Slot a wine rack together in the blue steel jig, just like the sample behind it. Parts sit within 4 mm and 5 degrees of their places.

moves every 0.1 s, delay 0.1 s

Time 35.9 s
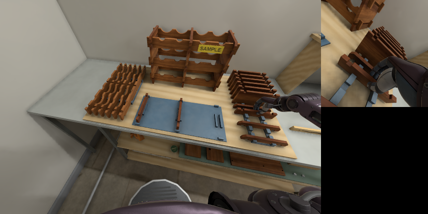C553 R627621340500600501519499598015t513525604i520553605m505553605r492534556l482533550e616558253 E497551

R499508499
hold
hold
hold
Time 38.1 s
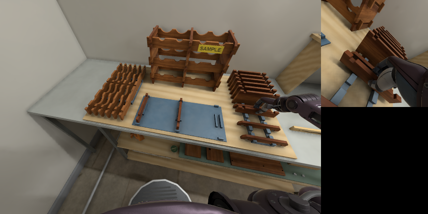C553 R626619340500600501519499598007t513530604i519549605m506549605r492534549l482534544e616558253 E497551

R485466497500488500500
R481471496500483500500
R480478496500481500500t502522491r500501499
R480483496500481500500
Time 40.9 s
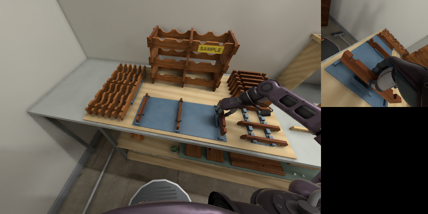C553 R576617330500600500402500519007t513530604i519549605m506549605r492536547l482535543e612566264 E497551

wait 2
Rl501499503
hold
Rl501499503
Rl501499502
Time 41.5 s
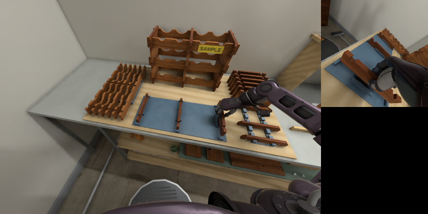C553 R576618330500600500402500519007t513530604i519549605m506549605r492536547l482534545e612566264 E497551

Rl501499502
Rl501499502
hold
R499500499
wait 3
R500505500499499500500
R500510500499498501500
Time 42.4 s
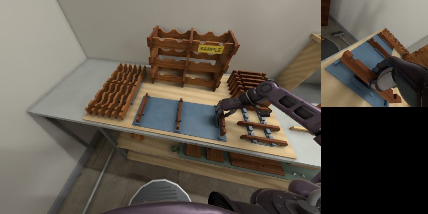C553 R576618330500600500402500519007t513530604i519549605m506549605r492536547l483532548e612566264 E497551

R499512500499498501500
R499509500
R499508500
R499507500
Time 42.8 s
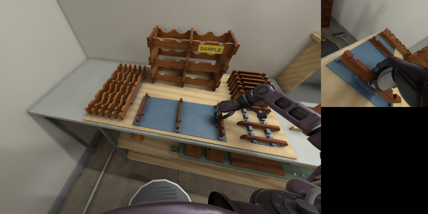C553 R576623330499600499401499517007t513530604i519549605m506549605r492536547l483532548e611568265 E497551

R499505499
hold
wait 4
Rt497491500i500505500m501505500l500498501
Rt498491499
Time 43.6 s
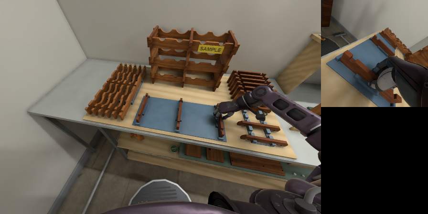C553 R576624330499600499401499517007t513530604i519549605m506549605r492536547l483532548e611569265 E497551

Ri499505500m501505499l500498502
R499500500t499494500i500505500m500506500l501499502
Rt499499500i499503500m498503500l501499502
Rt499502501i499501501m498501501
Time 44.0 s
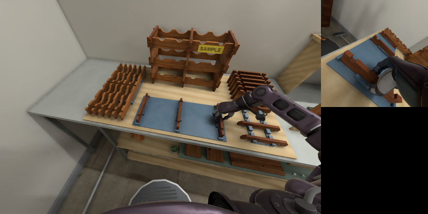C553 R576624330499600499401499517021t511521603i519555605m506555605r492536547l483530550e611569265 E497551

Ri499499500m498499500
Rm499499500
Rt500501500i500499500
hold
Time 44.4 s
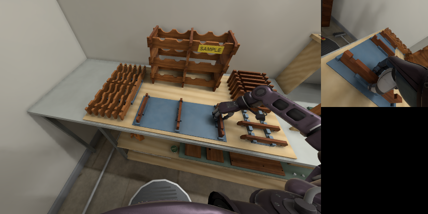C553 R576624330499600499401499517020t510523604i518556605m504556605r492536547l483529551e611569265 E497551

hold
R499493500t503503500i502500500m501500500r500498508l499504499
R499486499t503509498i501496499m501496499r500498507
R499479499t502503500i501498500m501499500r500499507
R500475499t502509498i500495499m500496499r500500501l500501499
R499473500t500496501i501500500m500500501r500500501l500500501
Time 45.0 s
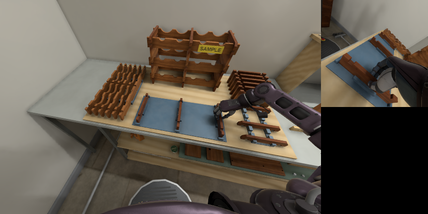C553 R576620330499600499401499517012t512529603i519553605m505554605r492534554l482533550e611568265 E497551

R499476500l500500501
R499485500
hold
hold
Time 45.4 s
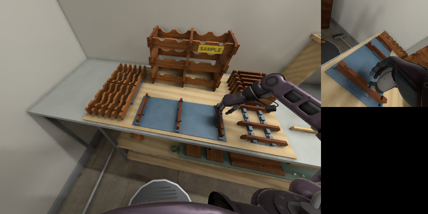C553 R576611330499600499401499517015t512526604i520553605m505553605r492534555l482533550e612565265 E497551

hold
B501502500
B502510500
B505520500
B508531501
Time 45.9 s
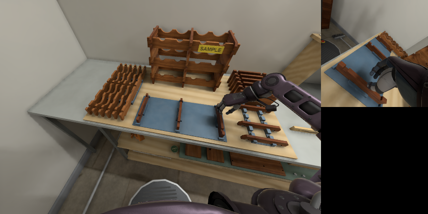C553 R576611330499600499401499517015t512525604i520553605m505553605r492534555l482533550e611565265 E497551

R496498500 B511541501
B513550501
B515557501
B517561502
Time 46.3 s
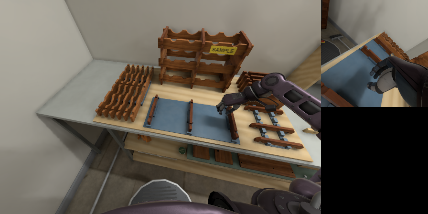C553 R576611330499600499401499517016t512525604i520553605m505553605r492534555l482533550e611565265 E497551

B518565501
B518567501
B517566501
B517565502
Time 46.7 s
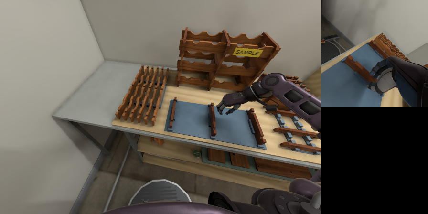C553 R576611330499600499401499517016t512525604i520553605m505553605r492534555l482533550e612565264 E497551

B516560501
B514554501
B512546501
B510538501
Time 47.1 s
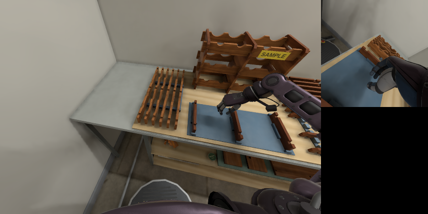C553 R577611330499600499401499517016t512525604i520553605m505553605r492534555l482533550e613565264 E497551

B508528500
B505518500
hold
hold
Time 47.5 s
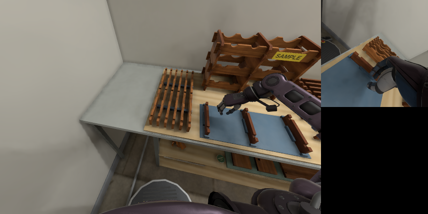C553 R577611330499600499401499517016t512525604i520553605m505553605r492534555l482533550e613565264 E497551

hold
hold
hold
hold
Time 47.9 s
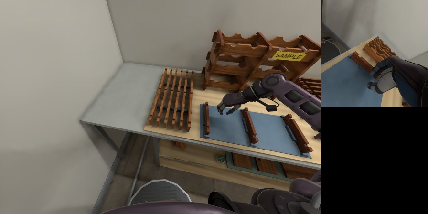C553 R576611330499600499401499517016t512525604i520553605m505553605r492534555l482533550e612565265 E497551

hold
hold
E497499
E479495
E448488
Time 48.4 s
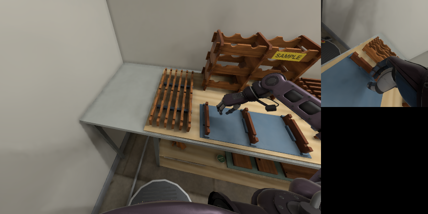C553 R576611330499600499401499516016t512525604i520553605m505553605r492534555l482533550e612565265 E496551

E414480
E389474
E383472
E397475
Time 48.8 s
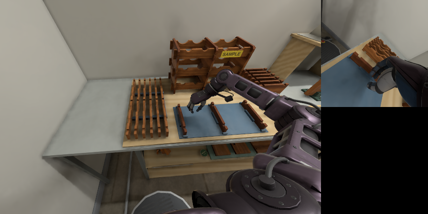C548 R537612349499600499402499481016t512525604i520553605m505553605r492534555l482533550e593567300 E476546

E429483
hold
hold
hold
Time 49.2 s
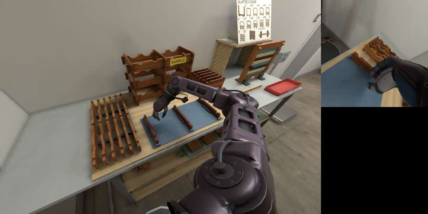C544 R500614353500600499412499453016t512525604i520553605m505553605r492534555l482533550e568568323 E459542

hold
hold
hold
R490494502
R479489505
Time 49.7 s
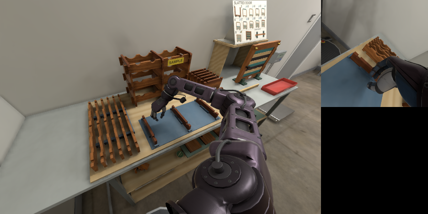C544 R498614353500600499412499452016t512525604i520553605m505553605r492534555l482533550e567568324 E458542

R465485508e471500515
R455484510e463493518
R449484511e457488519
R448489510501501500500e455487517
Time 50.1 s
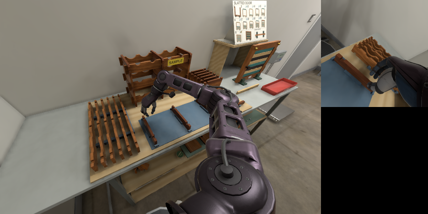C544 R483608357500600498412499452016t512525604i520553605m505553605r492534555l482533550e556569329 E458542

R449495509501502500500e456487513
R451500509502503500500e457490509
R456506507e458497506
R462511505
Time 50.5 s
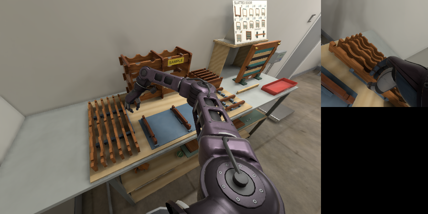C544 R463606361500600499411500454016t512525604i520553605m505553605r492534555l482533550e537563335 E458542

R471515502
R478515501
R487513500
R493509500
